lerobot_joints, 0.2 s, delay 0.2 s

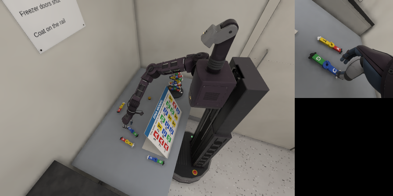R joints 70 13 -116 69 61 -21 28, 523 60 823, 0 0 -100, 61 79 0, 30, tips 13 18 104, 20 60 106, 5 61 105, -8 34 55, -18 33 50. Torso joints 755. Base. Camera 269 556 1752, 12 -64 -76, -99 -13 -5
{"j1.pos": 70.4, "j2.pos": 12.6, "j3.pos": -115.7, "j4.pos": 69.4, "j5.pos": 60.8, "j6.pos": -20.7, "j7.pos": 27.7, "grip.pos": 38, "thumb_x.pos": 12.7, "thumb_y.pos": 17.8, "thumb_z.pos": 104.2, "index_x.pos": 20.3, "index_y.pos": 60.5, "index_z.pos": 105.7, "middle_x.pos": 5.0, "middle_y.pos": 60.9, "middle_z.pos": 105.1, "ring_x.pos": -8.5, "ring_y.pos": 33.8, "ring_z.pos": 55.4, "little_x.pos": -18.1, "little_y.pos": 33.0, "little_z.pos": 50.2, "t1.pos": 754.9, "forward.pos": 0.0, "left.pos": 0.0, "turn_left.pos": 0.0}

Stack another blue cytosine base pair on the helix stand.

{"j1.pos": 68.3, "j2.pos": 9.7, "j3.pos": -118.8, "j4.pos": 62.7, "j5.pos": 64.9, "j6.pos": -16.2, "j7.pos": 24.5, "grip.pos": 38, "thumb_x.pos": 12.9, "thumb_y.pos": 17.9, "thumb_z.pos": 104.2, "index_x.pos": 20.3, "index_y.pos": 60.3, "index_z.pos": 105.7, "middle_x.pos": 5.0, "middle_y.pos": 60.8, "middle_z.pos": 105.2, "ring_x.pos": -8.5, "ring_y.pos": 33.1, "ring_z.pos": 54.7, "little_x.pos": -17.8, "little_y.pos": 33.0, "little_z.pos": 50.4, "t1.pos": 756.5, "forward.pos": 0.0, "left.pos": 0.0, "turn_left.pos": 0.0}
